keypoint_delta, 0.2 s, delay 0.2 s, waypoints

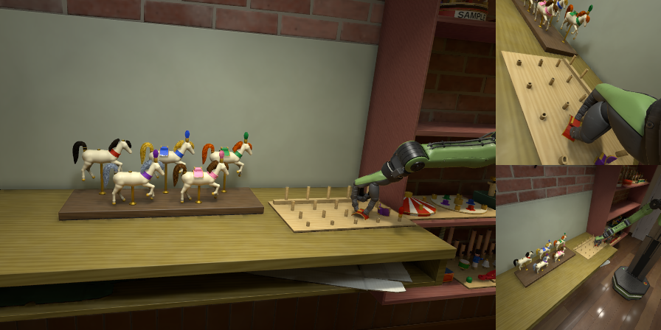R 379 378 1025, -3 100 3, -73 -5 69, 6, tips 15 32 124, 15 62 126, 6 43 74, -10 40 66. Base. Camera 412, 2 25 97, 100 -7 0

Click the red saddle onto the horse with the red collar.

R500500500496499505504500497t500507498i502492497m500501499r500500499 B501500500
